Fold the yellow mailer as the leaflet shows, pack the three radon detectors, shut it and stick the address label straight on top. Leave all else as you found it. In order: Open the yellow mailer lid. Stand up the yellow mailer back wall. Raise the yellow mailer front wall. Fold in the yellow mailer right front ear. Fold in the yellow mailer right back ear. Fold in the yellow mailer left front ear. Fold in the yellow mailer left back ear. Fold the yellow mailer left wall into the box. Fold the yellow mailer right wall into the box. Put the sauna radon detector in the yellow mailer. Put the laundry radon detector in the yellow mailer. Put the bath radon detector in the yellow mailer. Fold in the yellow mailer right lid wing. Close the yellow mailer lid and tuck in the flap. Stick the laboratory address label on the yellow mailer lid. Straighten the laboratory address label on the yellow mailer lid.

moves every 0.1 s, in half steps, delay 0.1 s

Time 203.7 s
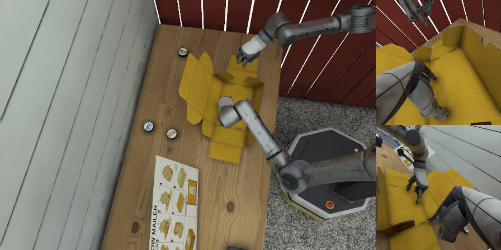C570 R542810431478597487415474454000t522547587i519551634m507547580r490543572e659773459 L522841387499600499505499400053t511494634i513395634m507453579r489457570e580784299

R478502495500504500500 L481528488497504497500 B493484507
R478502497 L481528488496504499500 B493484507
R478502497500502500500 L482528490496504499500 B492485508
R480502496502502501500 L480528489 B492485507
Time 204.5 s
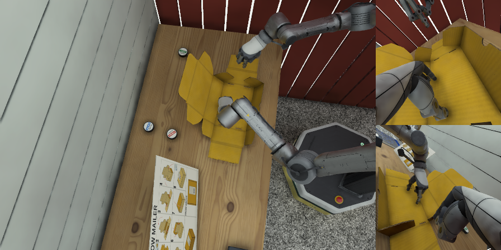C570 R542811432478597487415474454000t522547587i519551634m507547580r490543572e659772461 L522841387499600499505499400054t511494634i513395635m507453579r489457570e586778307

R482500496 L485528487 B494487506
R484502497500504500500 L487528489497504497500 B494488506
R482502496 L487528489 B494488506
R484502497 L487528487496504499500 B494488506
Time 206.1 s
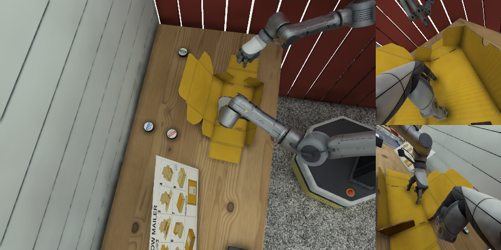C570 R542810431477597487415474454000t522547587i519551634m507547580r490543572e659769463 L522841386499600498505499400053t511493634i513394634m507453579r489457570e593769321

L503528490 B498497502
R496502499 L503528490497502497500 B499498501
B499498500
hold
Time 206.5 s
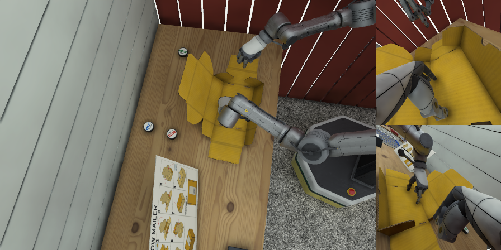C570 R542810431477597487415474454000t522547587i519551634m507547580r490543572e660769463 L522841386499600499505499400053t511494634i513395634m507453579r489457570e593768322

hold
hold
hold
R500500500 L500500500500500500500
Re499506502 Le499508496
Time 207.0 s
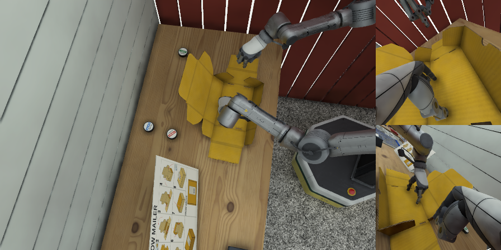C570 R542810432477597487415474454000t522547587i519551634m507547580r490543572e660769463 L522841386499600499505499400054t511494634i513395634m507453579r489457570e594768322

Re498514506 Le498516493
Re496520507 L503502497t500502500i501502500m500500502r500500501e497524491
Re495522509 Le497530489
Re495526509 Li502503500m500500501e495532488
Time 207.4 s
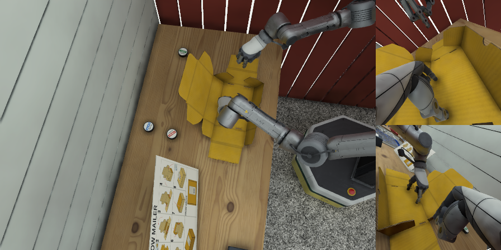C570 R542811432478597487415474454000t522547587i519551634m507547580r490543572e660773465 L521840387499600499505499400057t511498634i515397635m507453580r489457571e594773319

Re493526508 Le495534488
Re494524506 Li501504501e495532490
R501500498e494522506 Li501504501e494526492
Re494518504 Li501505501e496520494
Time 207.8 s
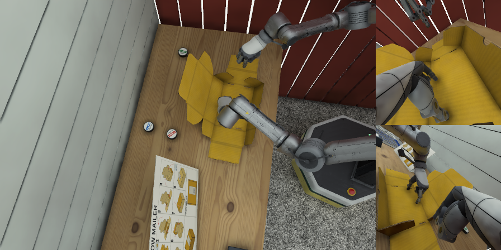C570 R542810432478597487415474454000t522547587i519551634m507547580r490543572e659778467 L521840387499600499505499400057t511499634i516398635m507453580r489457571e593780316

R502502501 L503504497
hold
hold
Li501505501
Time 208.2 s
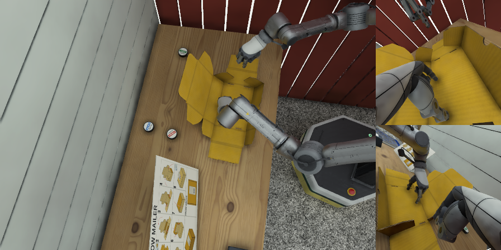C570 R542810432478597487415474454000t522547587i519551634m507547580r490543572e659779467 L521840387499600499505499400057t511499634i516399635m507453580r489457571e593781315

hold
hold
Rt500501502i499503501
Rt499501513i498517504 Li500503500
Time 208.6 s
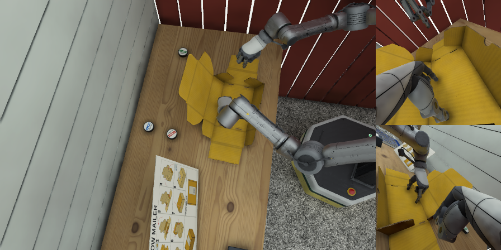C570 R542811432478597487415474454000t522547587i519551634m507547580r490543572e659779467 L521840387499600500505500400056t511499634i517400636m507453580r489457571e593781315

Rt494486537i497537504
Rt489457544i498547500
Rt488445530i499543496 Li500502500
Rt492458509 Li500501500
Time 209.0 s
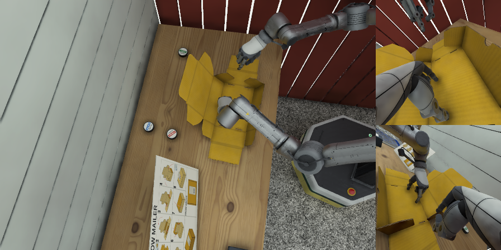C570 R542811432478597487415474454031t514521632i516591639m507547580r490543572e659779467 L521840387499600500505500400055t511499634i517401635m507453580r489457571e593781315

hold
Rt499494498
Li500500501
R501502492501498498500t500502500i500497501 L504488499
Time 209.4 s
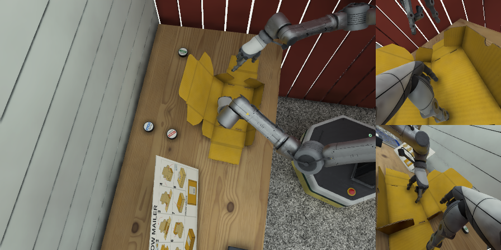C570 R542811432478597487415474454072t509491633i516612634m507547580r490543572e659779467 L521840387499600500505500400056t511499634i516401635m507453580r489457571e593781315

R497506476504494495500t500508502i500493502m500500499r500500499 L504454499
R493508462506492494500t500503500i500499500m500501500r499500500 L506424487502494501500i500499500
R493506458507492492500t500503500i500499500 L516416463506484500500i500499499
R493508458507492492500t500502499i500497499 L527424441510474501500
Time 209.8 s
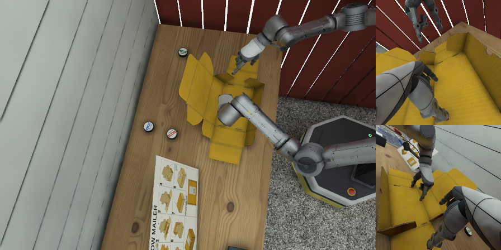C570 R541812426482598489416479450065t510496634i516608635m507547580r489543571e654777463 L522830385498600500508500400056t511499634i516400636m507453580r489457571e594782307

R493508458507490492500t500504501i500495501 L533434429515468500500
R494510460507490492500t500512502i500487502m500499497r501500498 L537446424516466501500
R493508462507490492500t500502500i500498500m500499500r501500500 L540460420516466503500
R494508460507490492500t500500499i500500499 L547472420517466505500
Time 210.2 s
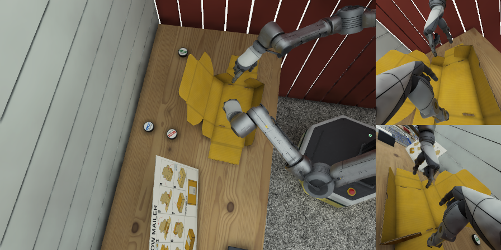C570 R539814418489599493419487443053t511503635i516598637m507547579r489543570e648773458 L529817371496599510530510405056t511499634i516400635m507453580r489457571e605789288

R492508460507492492500t500498499i500502499r500500501 L551486420518466508500e596552430
R493510458507492492500t500502499i500498499 L555498419518466508500e609556441
R494516458506492489500t500503500i500496500 L557508420517466507500e618552452
R495530465505492491500t500504500i500496500 L555508427516470509500
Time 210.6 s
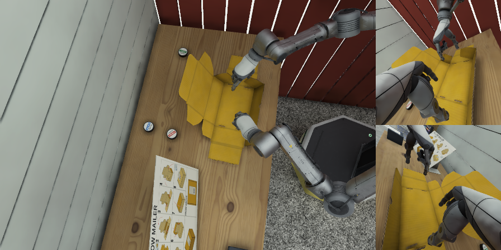C570 R537816410496600497422495437053t511503634i516598635m507547580r489543571e641769450 L538814355486597520551524417056t511499634i516400635m507453580r489457571e627800275

R497560472504492495500 L547508439512474508500
R497582482503496497500t500511500i501489500m500500498r500500498 L532506458509482505500
R500586494t500499500i501500500m500501500r499500500 L517504480
R503574499t500500499i500501499r500500501 L506502494
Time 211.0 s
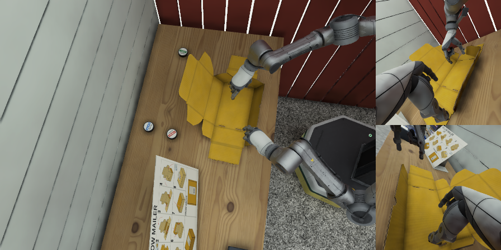C570 R536830404501600500425500434042t512510634i517590636m507547579r489543570e638768440 L546815344478594525562533429056t511499634i516400635m507453580r489457571e643804271

R504554501m500500501r500500501
R502534501e494494486
R502522501e494490494
R502518501e494492494
